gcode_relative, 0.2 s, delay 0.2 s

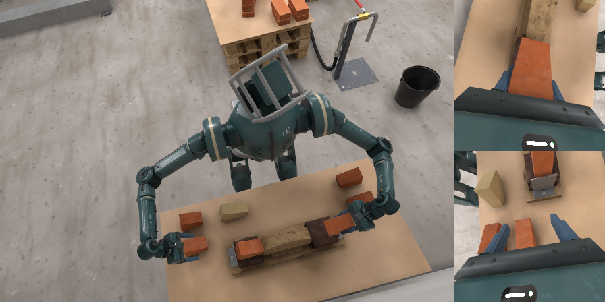R 408 -400 169, -5 61 -79, 100 9 0, 83. L 448 209 152, 0 -61 -79, -100 -1 0, 54. Base. Camera 679 -173 1338, -50 0 -86, 19 97 -12

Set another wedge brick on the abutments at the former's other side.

T1 G91 G1 X-7.0 Y-14.8 Z-18.8 A0.3 B-0.1 C0.5 S82.9
T2 G91 G1 X-3.4 Y-17.5 Z-7.1 A0.4 B0.1 C0.3 S43.9
